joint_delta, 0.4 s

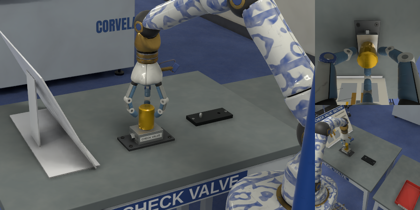R joints -16 36 3 84 -2 61 -129, 560 162 99, 0 -1 -100, -86 52 -1, 55, tips 0 -35 147, 31 17 146, -30 18 147. Torso joints 503. Base. Camera -631 808 738, 79 -45 -42, -49 -87 3

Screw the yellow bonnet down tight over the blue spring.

R551504575501449500129487t500509500i493496501m508495500 B500500500
